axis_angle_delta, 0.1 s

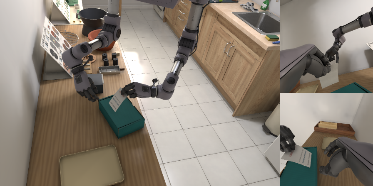R 456 -114 993, -26 43 -86, 87 49 -2, 40, tips 15 19 124, 23 75 125, 5 75 126, -11 40 66, -27 37 59. L 379 6 999, 27 -80 -53, -51 35 -79, 0, tips 15 -40 123, 21 -51 125, 5 -51 124, -12 -43 56, -28 -40 51. Base. Camera 1135 353 1748, -70 -24 -67, -39 92 8

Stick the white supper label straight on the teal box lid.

right position: -5.2 0.2 -2.2; rotation: 0.34 0.84 0.43 4.5; gripper: 4.0; thumb: 0.0 0.0 0.0; index: 0.0 0.0 0.0; middle: 0.0 0.0 0.0; ring: 0.0 0.0 0.0; little: 0.0 0.0 0.0
left position: 0.5 -0.5 -0.9; rotation: 0.95 0.30 0.03 0.4; thumb: 0.2 -1.1 -0.4; index: 0.0 0.6 -0.2; middle: 0.0 0.4 -0.2; ring: 0.0 0.0 0.0; little: 0.0 0.1 0.1
base: 0.0 0.0 0.0
